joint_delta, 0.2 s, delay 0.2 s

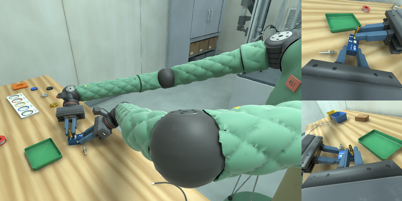R joints 64 25 -57 54 -52 81 -85, 980 -103 868, -18 92 -35, 98 19 0, 15. L joints 93 11 -116 89 -151 74 111, 933 -98 839, 86 12 -50, 14 -99 0, 30. Torso joints 610. Camera 693 526 1368, -6 -87 -50, -100 6 1

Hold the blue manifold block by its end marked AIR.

R456562506637461301617510 L499500500499498502501490
